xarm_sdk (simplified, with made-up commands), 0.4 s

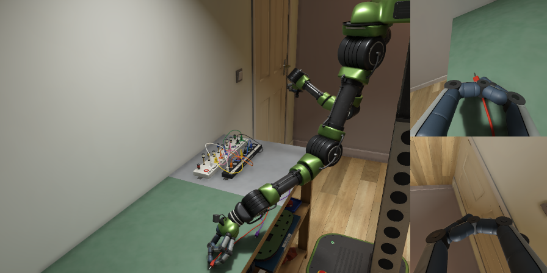R 533 -501 1065, 55 -65 -52, 83 48 28, 0, tips 0 -18 146, 12 -22 97, -12 20 146. L 396 814 837, 7 86 -50, 90 -27 -34, 0, tips 0 10 146, 12 21 97, -12 -10 144. Base. Camera -48 1503 1624, 50 -78 -39, -86 -51 -7
right.set_servo_cartesian([533.0, -500.9, 1064.9, 151.4, 53.8, 96.4])
right.set_gripper_position(0)
right.move_thumb(0.0, -17.5, 145.9)
right.move_index(11.5, -21.8, 97.5)
right.move_middle(-11.5, 19.7, 146.4)
left.set_servo_cartesian([395.7, 813.8, 837.2, -145.8, -52.6, 44.8])
left.set_gripper_position(0)
left.move_thumb(0.0, 10.0, 146.0)
left.move_index(11.5, 21.3, 97.3)
left.move_middle(-11.5, -9.9, 143.7)
base.move(0.0, 0.0, 0.0)

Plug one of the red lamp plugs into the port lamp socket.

right.set_servo_cartesian([532.9, -501.3, 1064.6, 151.4, 53.7, 96.4])
right.set_gripper_position(3)
right.move_thumb(0.0, -17.6, 145.9)
right.move_index(11.5, -21.2, 97.0)
right.move_middle(-11.5, 20.3, 146.6)
left.set_servo_cartesian([395.3, 813.4, 845.2, -145.7, -52.6, 44.9])
left.move_thumb(0.0, -1.6, 141.4)
left.move_index(11.5, 21.4, 97.8)
left.move_middle(-11.5, 7.7, 135.1)
base.move(0.0, -0.1, 0.0)
